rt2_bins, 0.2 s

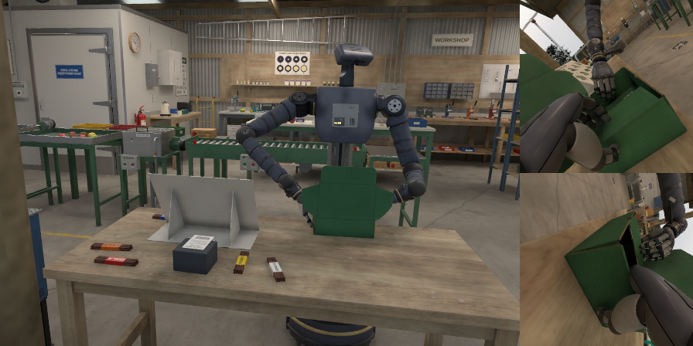R 443 -122 26, 53 15 -84, -19 98 6, 5, tips 16 39 123, 20 59 125, 5 59 124, -12 57 122, -27 59 109. L 431 109 76, 5 -40 -91, 2 91 -40, 39, tips 16 -23 123, 21 -76 125, 4 -78 125, -12 -78 121, -27 -80 109. Base. Camera 2011 -124 611, -96 -15 -23, -15 99 2

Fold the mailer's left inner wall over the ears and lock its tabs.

0 128 128 128 128 128 128 255 128 128 128 128 128 128 128 128 128 128 128 128 128 128 128 128 128 121 150 111 126 149 128 133 129 128 128 128 128 128 128 128 127 128 129 129 128 128 128 128
